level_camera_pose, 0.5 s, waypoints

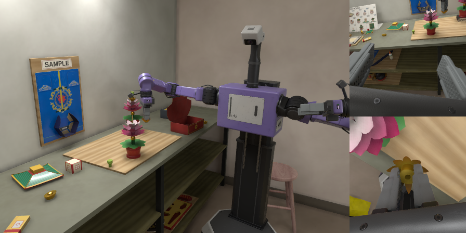R -158 430 1491, 0 100 0, -33 0 95, 20. L 488 246 984, -94 15 31, 34 35 87, 94. Camera 1446, 0 27 96, 100 -2 0
R461608623500600500467500595020 L622561496406515531534535587094

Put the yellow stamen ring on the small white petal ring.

R444588601500600501461499592017
